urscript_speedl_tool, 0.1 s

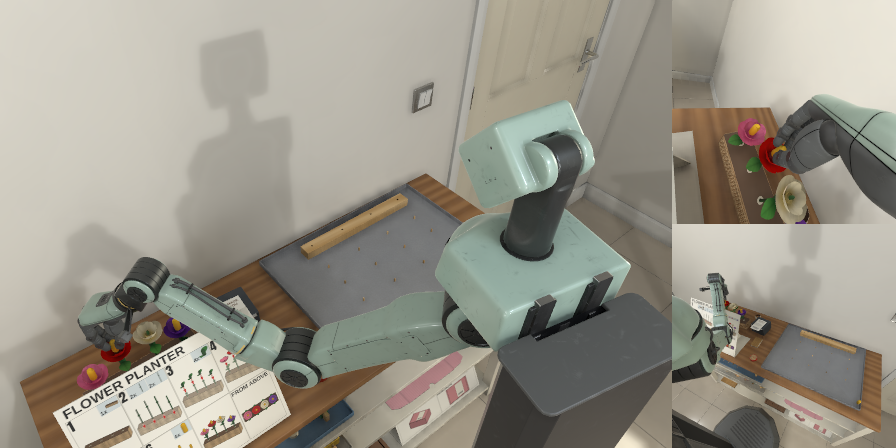R -508 1003 716, -5 100 5, -98 -6 19, 7, tips 19 42 149, 31 67 150, 8 69 150, -13 49 73. Base. Camera 1215, -1 67 74, 100 1 0

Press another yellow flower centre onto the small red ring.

speedl(in_tool([-0.003, -0.003, 0.012, 0.00, 0.00, 0.00]), a=5)
rq_move(255)
set_thumb([-0.002, 0.021, -0.005])
set_index([-0.010, 0.002, -0.003])
set_middle([0.000, 0.000, 0.000])
set_ring([0.000, 0.000, 0.000])
set_base([0.000, 0.000, 0.00])
